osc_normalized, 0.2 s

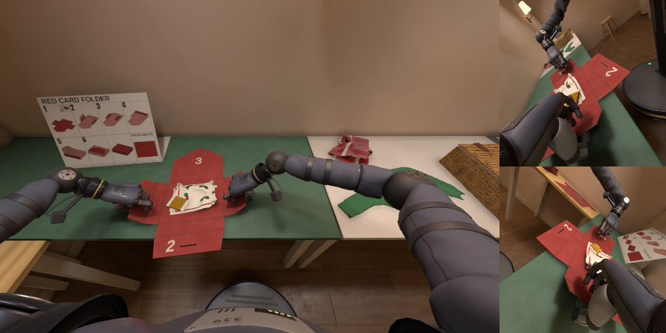R 438 66 30, -2 12 -99, -17 98 12, 14, tips 17 27 107, 18 67 107, 6 44 74, -10 40 66, -21 39 60. L 379 402 30, 2 -12 -99, -17 98 -12, 14, tips 18 -26 107, 18 -67 108, 6 -44 74, -10 -40 66, -21 -39 59. Base. Camera 128 5 581, 66 4 -75, 6 -100 0

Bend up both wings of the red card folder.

[-0.006, -0.001, -0.003, -0.014, -0.002, 0.000, 0.73, 0.000, 0.000, 0.000, 0.000, 0.000, 0.000, 0.000, 0.000, 0.000, 0.000, 0.000, 0.000, 0.000, 0.000, 0.000, 0.000, 0.000, 0.000, 0.000, 0.000, 0.000, 0.73, -0.006, -0.006, 0.000, 0.000, 0.000, 0.000, 0.000, 0.000, 0.000, 0.000, 0.000, 0.000, 0.000, 0.000, 0.000, 0.000, 0.000, 0.000]
